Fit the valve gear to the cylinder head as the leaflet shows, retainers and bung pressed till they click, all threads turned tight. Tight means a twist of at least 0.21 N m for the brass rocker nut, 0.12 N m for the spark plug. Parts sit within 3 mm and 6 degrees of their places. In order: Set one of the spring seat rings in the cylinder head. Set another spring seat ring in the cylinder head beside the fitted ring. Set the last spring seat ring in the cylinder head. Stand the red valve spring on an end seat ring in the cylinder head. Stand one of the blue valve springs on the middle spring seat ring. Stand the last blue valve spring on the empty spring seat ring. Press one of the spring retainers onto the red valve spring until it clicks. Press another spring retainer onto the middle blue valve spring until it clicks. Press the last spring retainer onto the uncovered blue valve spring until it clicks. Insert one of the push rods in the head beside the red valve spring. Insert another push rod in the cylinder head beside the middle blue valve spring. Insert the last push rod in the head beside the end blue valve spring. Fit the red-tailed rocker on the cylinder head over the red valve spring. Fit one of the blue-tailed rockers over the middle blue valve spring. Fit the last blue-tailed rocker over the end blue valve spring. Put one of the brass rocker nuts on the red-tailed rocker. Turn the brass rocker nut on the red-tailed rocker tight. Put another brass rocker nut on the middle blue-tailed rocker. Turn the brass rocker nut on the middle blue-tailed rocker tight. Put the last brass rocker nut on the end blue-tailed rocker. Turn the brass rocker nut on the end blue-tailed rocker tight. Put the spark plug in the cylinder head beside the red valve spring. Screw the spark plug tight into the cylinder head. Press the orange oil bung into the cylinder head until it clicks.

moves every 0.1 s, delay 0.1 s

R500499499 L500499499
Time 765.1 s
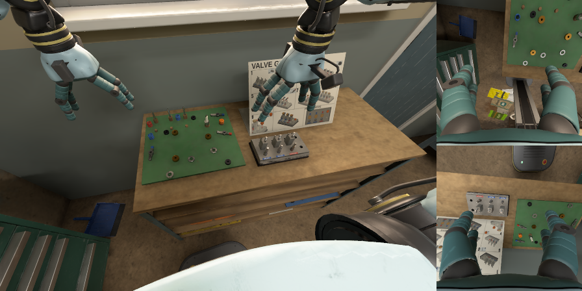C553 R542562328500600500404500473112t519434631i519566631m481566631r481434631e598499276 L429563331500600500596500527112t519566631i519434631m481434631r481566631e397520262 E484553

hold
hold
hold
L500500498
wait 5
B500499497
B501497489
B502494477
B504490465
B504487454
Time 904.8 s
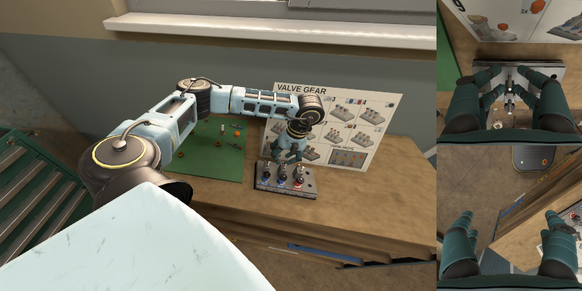C550 R604564230500600500438500578112t519434631i519566631m481566631r481434631e578500158 L561619335500600500598500480024t519521632i519480631m481485630r481515630e485562346 E551550

L499498500m500495501
L498489500r500503501
L496478501500498500500
L483472510500490500500t500499499
L468471520500480500500r500501500
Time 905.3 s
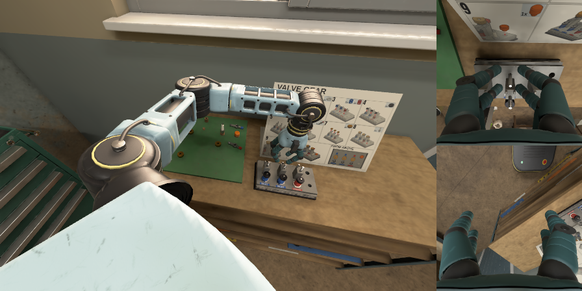C550 R604564230500600500438500578112t519434631i519566631m481566631r481434631e578500158 L560614336500600500599500483024t519521631i519480631m481481631r481519631e483560346 E551550

L451480531500470500500
L439490539500462500500
L432498544500458501500
L429501546500456501500
L428502546500455501500
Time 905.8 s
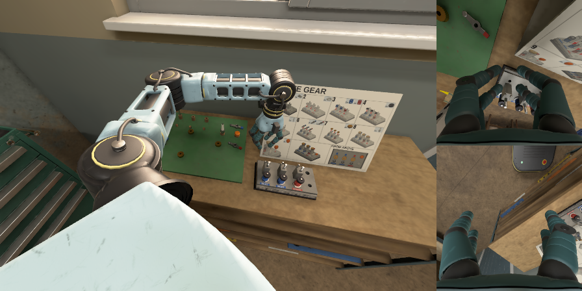C550 R604564230500600500438500578112t519434631i519566631m481566631r481434631e578500158 L541610349501600500597499525023t519520631i519480631m481481631r481520631e466558348 E551550

L428502546500455501500
L427503545500455501500
L428503545500455501500
L428502546500455500500
L429502546500455500500
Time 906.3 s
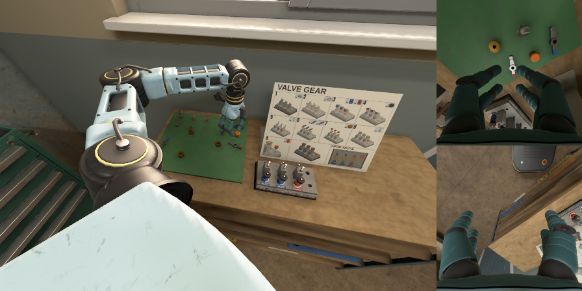C550 R605564230500600500438500578112t519434631i519566631m481566631r481434631e578500158 L510611370501600500560500580023t519520631i519480631m481481631r481520631e438553342 E551550

L428502545500455501500
L428502545500456501500
L428502544501455501500
L428502543501455501500
L426502541501455501500
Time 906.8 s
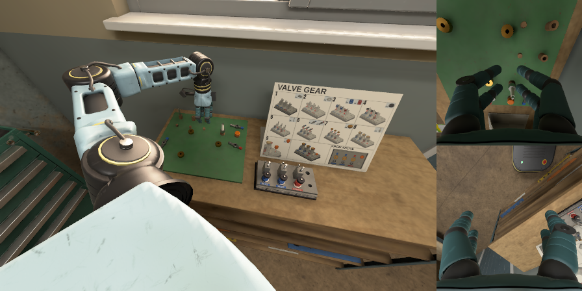C550 R605564230500600500438500578112t519434631i519566631m481566631r481434631e579500159 L482612388501600499502501600023t519520631i519480631m481481631r481520631e427549336 E551550

L425502538501454501500e488497491
L424502535501454501500e490499493
L427502533501456501500e496501497
L443501535500464501500e508505506
L462501536500475501500
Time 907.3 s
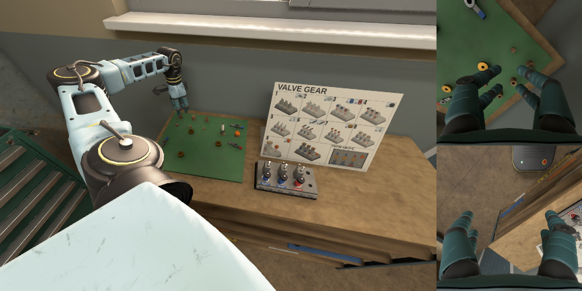C550 R605563230500600500438500578112t519434631i519566631m481566631r481434631e579500159 L456613402500600500449500586023t519520631i519480631m481481631r481520631e424548333 E551550

L481500527501486501500
hold
hold
hold
hold
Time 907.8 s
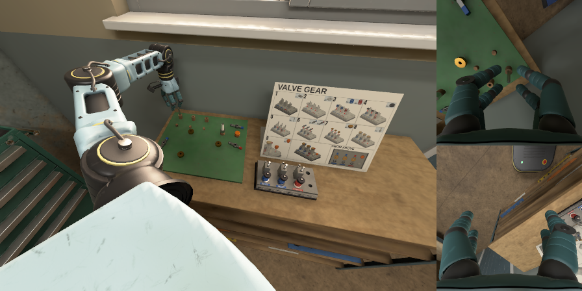C550 R605563230500600500438500578112t519434631i519566631m481566631r481434631e579500158 L449613411500600500435500576023t519520631i519480631m481481631r481520631e429550337 E551550

hold
hold
hold
L501499499
L502499499
hold
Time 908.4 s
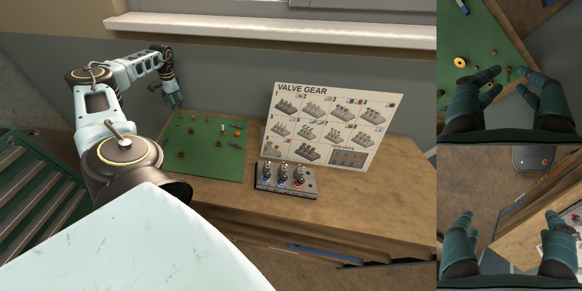C550 R605563230500600500438500578112t519434631i519566631m481566631r481434631e579500158 L449613411500600500435499576023t519520631i519480631m481481631r481520631e429550337 E551550

hold
hold
hold
L499504498500500499500t500499500i500504499m500503499r500497499
L499510497499500499500t500496499i500509498m500508498r500492498
L499514497t500499500i500503499m500502499r500498499
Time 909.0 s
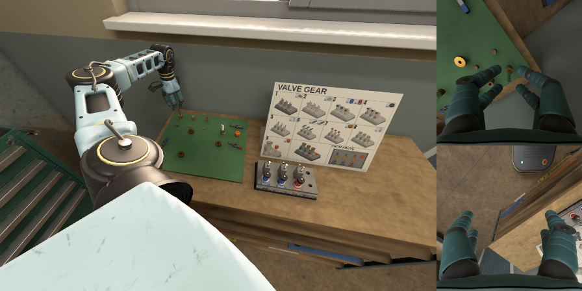C550 R605563230500600500438500578112t519434631i519566631m481566631r481434631e579500158 L450614411500600500435500576022t519519631i519481631m481481631r481519631e429550337 E551550

L500515498t500496499i500506498m500506498r500494498
L500512499t500501500i500500501m500499500r500500501
L500509499t500497499i500505499m500505499r500495499
Lt500501501i500500501m500499501r500501501
Lt500497499i500505498m500504499r500496498
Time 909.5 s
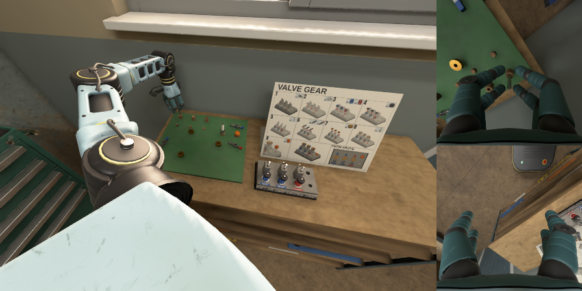C550 R605563230500600500438500578112t519434631i519566631m481566631r481434631e579500158 L450619411500600499435501576014t519517630i519486630m481486629r481514630e430551338 E551550

Lt500501501i500495501m500496502r500504501
hold
hold
Lm500504499r500496499
Lm500504499r500496499
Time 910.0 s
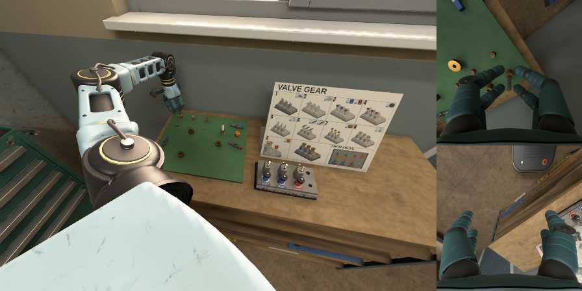C550 R605563230500600500438500578112t519434631i519566631m481566631r481434631e579500158 L450620411500600499435501576017t519517631i519484631m481484631r481516630e430551338 E551550

hold
Lm500504498r500496498
hold
Lm500504498r500496498
hold
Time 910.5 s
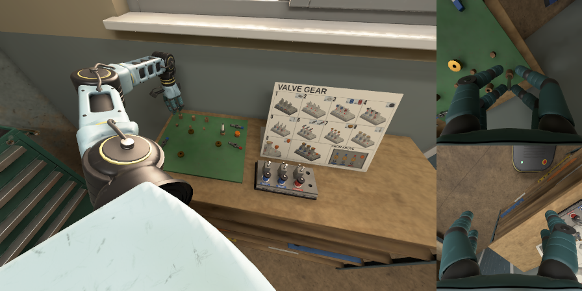C550 R605563230500600500438500578112t519434631i519566631m481566631r481434631e579500158 L450620411500600499435501576018t519517631i519483631m481489629r481511629e430551338 E551550

L500499498m500504498r500496498
hold
hold
Lm500503499r500497499
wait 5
L499498499
hold
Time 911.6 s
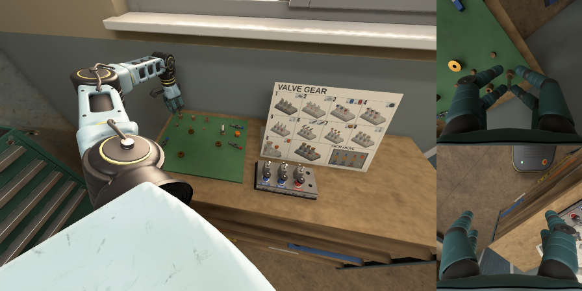C550 R605563230500600500438500578112t519434631i519566631m481566631r481434631e579500158 L450620411500600499435501576018t519517631i519483631m481489629r481511628e430551338 E551550

hold
hold
L500493498
L500486498
L500480498
L501477496
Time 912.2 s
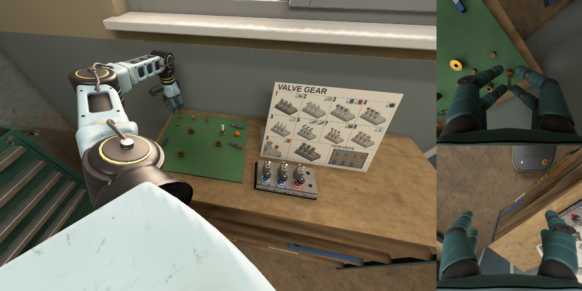C550 R605563230500600500438500578112t519434631i519566631m481566631r481434631e579500158 L450617410500600499435501576018t519517631i519483631m481489629r481511628e430551337 E551550

L504475485500504500500
L510475473500510500500
L530480464500524500500
L551487460500537500500
L567494459500547500500
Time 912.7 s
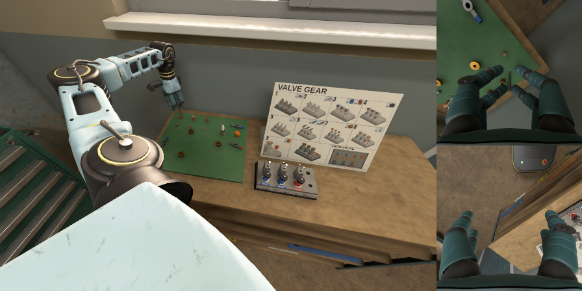C550 R605563230500600500438500578112t519434631i519566631m481566631r481434631e579500159 L457608402500600500452500588018t519517631i519483631m481489629r481511628e424547333 E551550

L574498458499551500500
L575500455499552500500
L574500451499552499500
L572499448499552499500
L571499447499552499500
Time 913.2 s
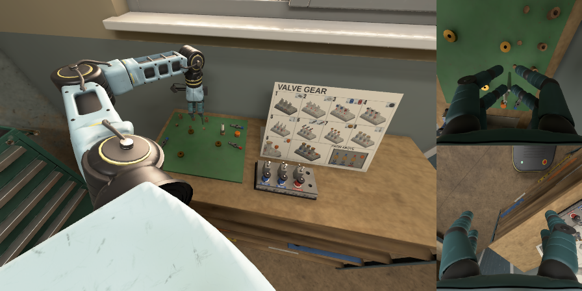C550 R605563230500600500438500578112t519434631i519566631m481566631r481434631e578500159 L482608386499600500512500599018t519517631i519483631m481489629r481511628e425548334 E551550

L571500447499552499500
L571500447499552499500e533512521
L571500447499551499500e540512522
L571499447500551499500e545511521
L570499447500551500500e554510521
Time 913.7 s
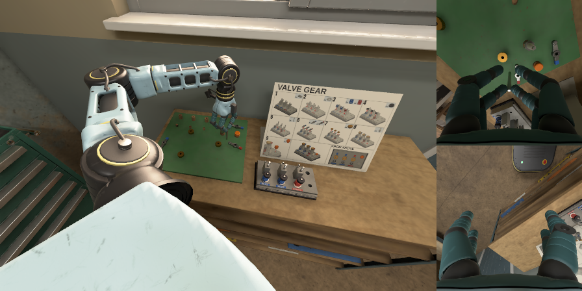C550 R605563230500600500438500578112t519434631i519566631m481566631r481434631e578500159 L510609366499600500573501568018t519517631i519483631m481489629r481511628e436552341 E551550

L570499447500551500500
L569499447499551500500
L567499449499549499500
L559499455499543499500
L548500463500535499500
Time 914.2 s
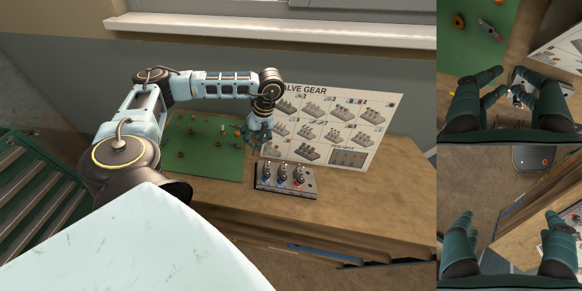C550 R605563230500600500438500578112t519434631i519566631m481566631r481434631e578500159 L537608346499600500600501506018t519517631i519483631m481489629r481511628e459556348 E551550

L531500475500523499500
hold
hold
hold
hold
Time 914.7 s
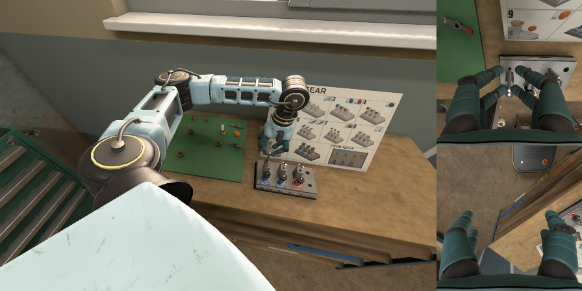C550 R604563230500600500438500578112t519434631i519566631m481566631r481434631e578500158 L547608338499600500598501480018t519517631i519483631m481489629r481511628e472558348 E551550

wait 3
L499500500
hold
hold
L499502501
L499504503500500499500
L498506502
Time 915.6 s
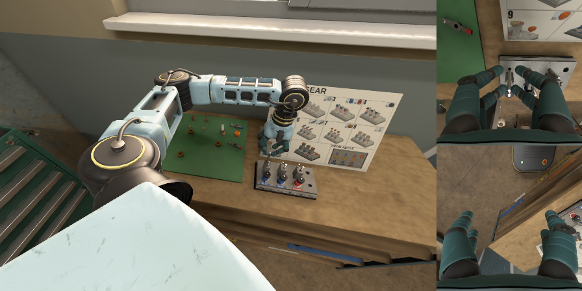C550 R604563230500600500438500578112t519434631i519566631m481566631r481434631e578500158 L547609338499600500598501481018t519517631i519483631m481489629r481511628e472558348 E551550

L498507501
L499511500
L499515500
L500519500
L499520499
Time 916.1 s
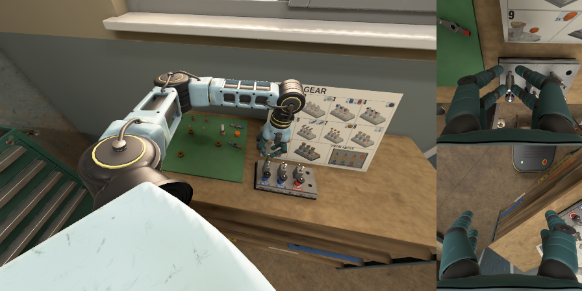C550 R605563230500600500438500578112t519434631i519566631m481566631r481434631e578500158 L547613339500600500598500481018t519517631i519483631m481489629r481511628e471560348 E551550

L499517499
L499512499
hold
hold
hold
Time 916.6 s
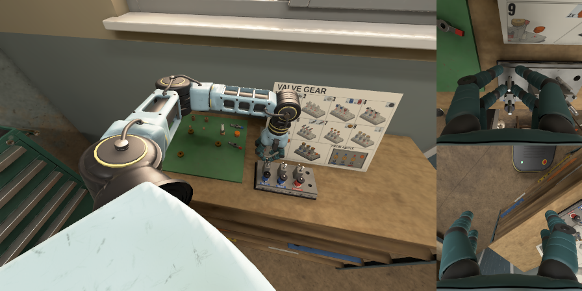C550 R604563230500600500438500578112t519434631i519566631m481566631r481434631e578500158 L547619339500600500598500481018t519517631i519483631m481489629r481511628e471562348 E551550

hold
Lm500502499r500498499
Lm500501500r500499500
Lt500501500i500499500m500499500r500501500
Lt500502500i500498500m500497500r500503500
Lm500498500
hold
L499498499t500501500i500499500m500495501r500504501
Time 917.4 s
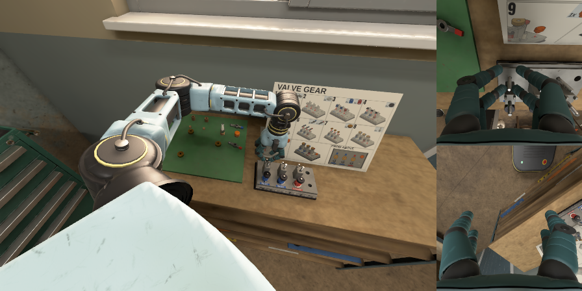C550 R605563230500600500438500578112t519434631i519566631m481566631r481434631e578500158 L547619339500600500598500481021t519519631i519481631m481487629r481513628e471562348 E551550

L499489500t500501500i500499500m500494502r500505502
L498480501500503500500m500494502r500505502
L492476507500516500500i500499500r500504502
L485480513500532500500
L478492520500548500500m500498500r500502501
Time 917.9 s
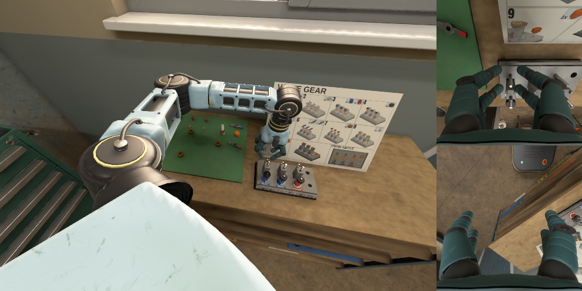C550 R604563230500600500438500578112t519434631i519566631m481566631r481434631e578500159 L546614340500600500596500472023t519520631i519480631m481481631r481518630e469559348 E551550

L473504525500558500500
L471513528500563500500m500499500
L470517529500565500500
L470519529500566500500
L469519529500567500500e477495497
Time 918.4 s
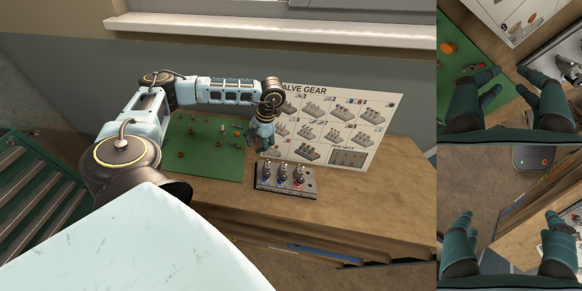C550 R605563230500600500438500578112t519434631i519566631m481566631r481434631e578500158 L536616350500600500548499412023t519520631i519480631m481480631r481520631e458559348 E551550

L469519528500567500500e477497496
L471518528501565500500e480497496
L474517524501557500500
L479513519501546500500
L486508512500530500500
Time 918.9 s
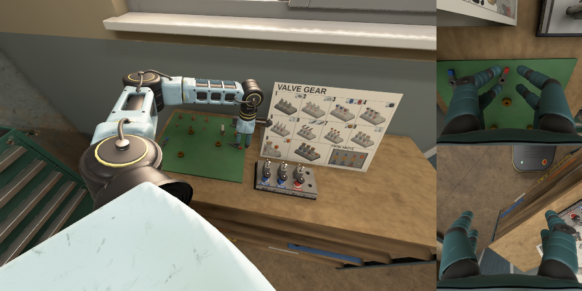C550 R605563230500600500438500578112t519434631i519566631m481566631r481434631e578500158 L525624361500600500465500406023t519520631i519480631m481480631r481520631e450558346 E551550

hold
hold
hold
hold
hold
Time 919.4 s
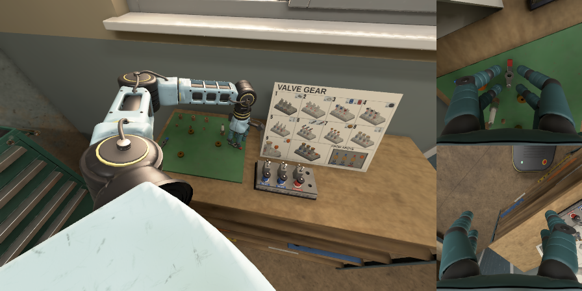C550 R605564230500600500438500578112t519434631i519566631m481566631r481434631e578500158 L523625364500600499448500415023t519520631i519480631m481480631r481520631e449558346 E551550

L498502500501503500500r500499500
L497505500501505500500t500497500i500505499m500505499r500494499
L497507500t500498500i500502500m500502500r500498500
L498509500t500497499i500505499m500504499r500495499
L499514500t500500501i500500501m500500501r500501500
L500518499t500501500
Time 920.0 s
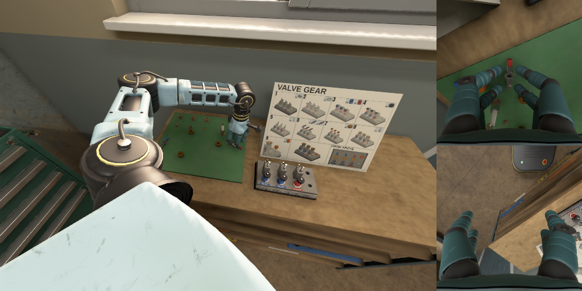C550 R605564230500600500438500578112t519434631i519566631m481566631r481434631e578500158 L522628364500600500444500417018t519517630i519483630m481483630r481516631e449559346 E551550

L500517499
L499512499i500499500
L499507499
L499503499
hold
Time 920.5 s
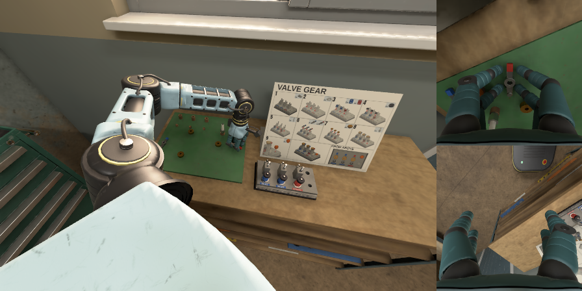C550 R605564230500600500438500578112t519434631i519566631m481566631r481434631e578500158 L522633364500600500444500417020t519518631i519482631m481482631r481517631e450560346 E551550

hold
Lt500496500i500505500m500506500r500496500
hold
Lt500496500i500505500
Lt500496500i500505500m500506500r500496500
Lt500496500i500505500m500506499r500496500
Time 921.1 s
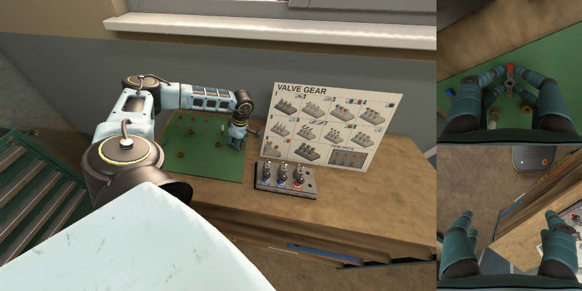C550 R605564230500600500438500578112t519434631i519566631m481566631r481434631e578500159 L522633364500600500444500417012t519515631i519487631m481487631r481515631e450560346 E551550

Lt500496500i500505500m500501499r500501500
Lt500501500i500501500m500502499r500499500
Lt500497498i500505497m500507497r500493497
Lt500495498i500508496m500511496r500489496
L500495499r500490496
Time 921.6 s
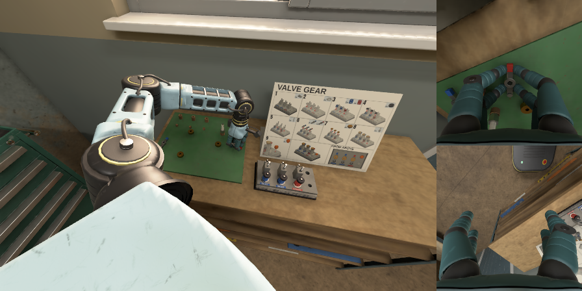C550 R605564230500600500438500578112t519434631i519566631m481566631r481434631e578500159 L522633364500600500444500417007t519513631i519490631m481488631r481514631e450560346 E551550

L500489499m500509497r500491497
L503476496500496500500
L509466492500490500500
L523461481500474500500
L538462469500459500500
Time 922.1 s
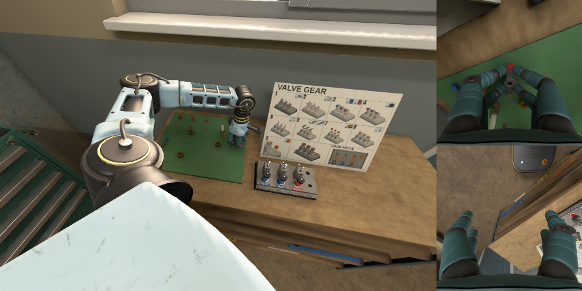C550 R605563230500600500438500578112t519434631i519566631m481566631r481434631e578500158 L524626363500600500449500414006t519512631i519490631m481489631r481513631e451558346 E551550

L550466460500446500500e542498508
L556469455500439500500
L559471453500435500500
L559473451500433500500
L559473451500433500500
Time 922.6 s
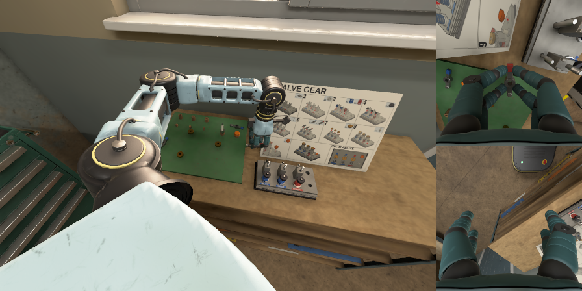C550 R605563230500600500438500578112t519434631i519566631m481566631r481434631e578500158 L544613347499600500521500402006t519512631i519490631m481489631r481513631e470558348 E551550

L559473451500433500500
L559473451501433499500
L557477453501436499500
L546491462501447499500
L532506472500462499500
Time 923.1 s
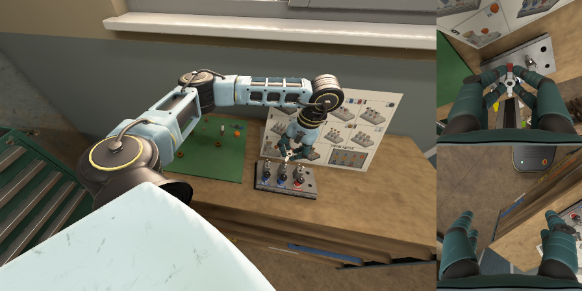C550 R604563230500600500438500578112t519434631i519566631m481566631r481434631e578500158 L567604329499600500589501455006t519512631i519490631m481489631r481513631e494557343 E551550

L517511484500478499500
hold
hold
hold
hold
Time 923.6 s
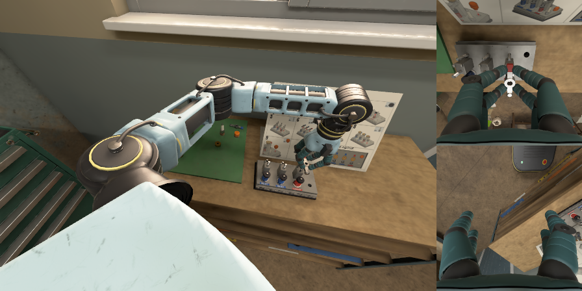C550 R604563230500600500438500578112t519434631i519566631m481566631r481434631e578500158 L573606323500600500598501480006t519512631i519490631m481489631r481513631e499558341 E551550

hold
L498502499499499500500
L498504499
L498505499
L498505500500499499500
L498505500
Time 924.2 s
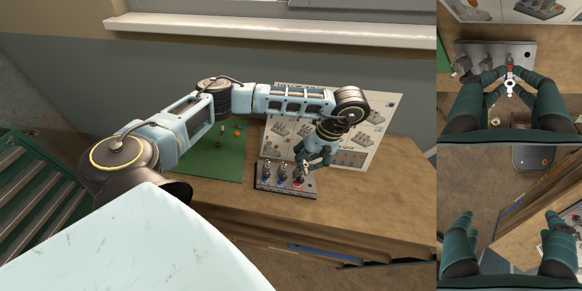C550 R604563230500600500438500578112t519434631i519566631m481566631r481434631e578500158 L573608323500600499598500481006t519512631i519490631m481489631r481513631e498559341 E551550

L498505500
L499505499
L499505499
hold
hold
